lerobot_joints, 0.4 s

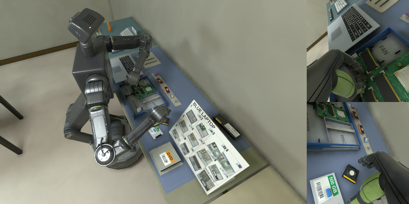R joints 2 70 5 121 96 -76 -34, 355 -304 898, 0 -1 -100, 46 89 -1, 96, tips 15 -12 123, 21 106 124, 4 106 125, -13 107 122, -28 104 102. L joints 90 -1 -107 117 -74 104 44, 235 43 848, 5 1 -100, 25 -97 0, 16, tips 15 -30 124, 24 -61 126, 6 -61 125, -10 -41 57, -22 -41 51. Torso joints 368. Base. Camera 225 -848 1737, 10 63 -77, 98 -19 -2
{"right_j1.pos": 1.9, "right_j2.pos": 69.9, "right_j3.pos": 5.2, "right_j4.pos": 121.4, "right_j5.pos": 95.7, "right_j6.pos": -75.7, "right_j7.pos": -33.5, "right_grip.pos": 100, "right_thumb_x.pos": 14.9, "right_thumb_y.pos": -12.0, "right_thumb_z.pos": 123.1, "right_index_x.pos": 21.1, "right_index_y.pos": 105.6, "right_index_z.pos": 124.2, "right_middle_x.pos": 3.9, "right_middle_y.pos": 106.3, "right_middle_z.pos": 125.3, "right_ring_x.pos": -12.5, "right_ring_y.pos": 106.7, "right_ring_z.pos": 121.6, "right_little_x.pos": -28.2, "right_little_y.pos": 104.4, "right_little_z.pos": 102.2, "left_j1.pos": 90.4, "left_j2.pos": -1.2, "left_j3.pos": -107.0, "left_j4.pos": 117.1, "left_j5.pos": -74.2, "left_j6.pos": 103.7, "left_j7.pos": 44.3, "left_grip.pos": 17, "left_thumb_x.pos": 15.0, "left_thumb_y.pos": -30.2, "left_thumb_z.pos": 124.3, "left_index_x.pos": 23.7, "left_index_y.pos": -61.4, "left_index_z.pos": 125.7, "left_middle_x.pos": 5.7, "left_middle_y.pos": -61.3, "left_middle_z.pos": 124.8, "left_ring_x.pos": -9.8, "left_ring_y.pos": -41.3, "left_ring_z.pos": 56.8, "left_little_x.pos": -21.5, "left_little_y.pos": -41.0, "left_little_z.pos": 51.2, "t1.pos": 367.6, "forward.pos": 0.0, "left.pos": 0.0, "turn_left.pos": 0.0}

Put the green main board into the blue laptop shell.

{"right_j1.pos": 1.9, "right_j2.pos": 69.9, "right_j3.pos": 5.1, "right_j4.pos": 121.4, "right_j5.pos": 95.7, "right_j6.pos": -75.7, "right_j7.pos": -33.5, "right_grip.pos": 100, "right_thumb_x.pos": 14.9, "right_thumb_y.pos": -12.0, "right_thumb_z.pos": 123.1, "right_index_x.pos": 21.1, "right_index_y.pos": 105.6, "right_index_z.pos": 124.2, "right_middle_x.pos": 3.9, "right_middle_y.pos": 106.3, "right_middle_z.pos": 125.3, "right_ring_x.pos": -12.6, "right_ring_y.pos": 106.7, "right_ring_z.pos": 121.6, "right_little_x.pos": -28.2, "right_little_y.pos": 104.3, "right_little_z.pos": 102.2, "left_j1.pos": 90.0, "left_j2.pos": -1.4, "left_j3.pos": -107.6, "left_j4.pos": 116.9, "left_j5.pos": -74.9, "left_j6.pos": 103.5, "left_j7.pos": 44.4, "left_grip.pos": 2, "left_thumb_x.pos": 16.9, "left_thumb_y.pos": -53.2, "left_thumb_z.pos": 115.8, "left_index_x.pos": 21.5, "left_index_y.pos": -48.5, "left_index_z.pos": 120.9, "left_middle_x.pos": 5.8, "left_middle_y.pos": -51.8, "left_middle_z.pos": 121.3, "left_ring_x.pos": -10.3, "left_ring_y.pos": -43.7, "left_ring_z.pos": 55.5, "left_little_x.pos": -21.6, "left_little_y.pos": -42.0, "left_little_z.pos": 51.1, "t1.pos": 367.6, "forward.pos": -0.2, "left.pos": 0.0, "turn_left.pos": 0.0}
